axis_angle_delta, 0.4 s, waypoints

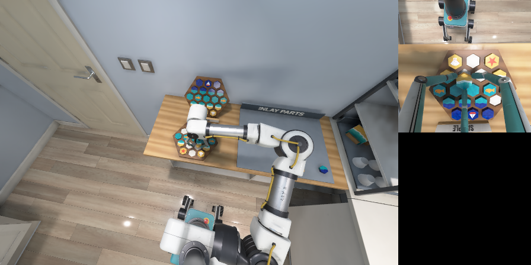R 480 118 63, -1 0 -100, 43 90 0, 43, tips 0 -28 199, 23 13 200, -26 14 200. Base. Camera 131 14 880, 46 13 -88, 26 -97 0

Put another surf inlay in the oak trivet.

position: -0.1 0.1 -2.7; rotation: -0.01 0.41 -0.91 1.2; gripper: 2.9; thumb: 0.0 0.2 0.0; index: -0.4 -0.2 -0.1; middle: 0.4 -0.3 -0.1
base: 0.0 0.0 0.0
